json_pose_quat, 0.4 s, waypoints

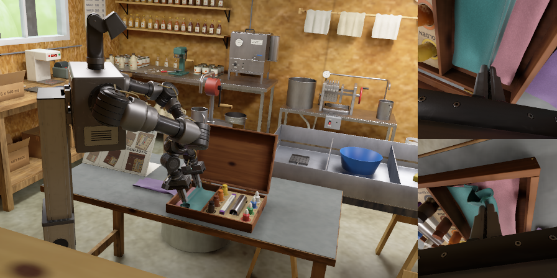R 432 26 57, 35 -2 -94, -73 63 -29, 2. L 546 158 57, 29 -9 -95, -73 63 -28, 2. Base. Camera -89 -1532 924, 35 88 -32, 93 -35 6
{"right": {"position": [0.432, 0.026, 0.057], "rotation": [0.156, -0.424, 0.888, -0.088], "gripper": 0.002}, "left": {"position": [0.546, 0.158, 0.057], "rotation": [0.116, -0.420, 0.894, -0.104], "gripper": 0.002}, "base": [0.000, 0.000, 0.000]}

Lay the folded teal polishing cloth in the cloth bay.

{"right": {"position": [0.418, 0.039, 0.045], "rotation": [0.168, -0.425, 0.881, -0.120], "gripper": 0.000}, "left": {"position": [0.531, 0.172, 0.044], "rotation": [0.130, -0.420, 0.887, -0.139], "gripper": 0.000}}
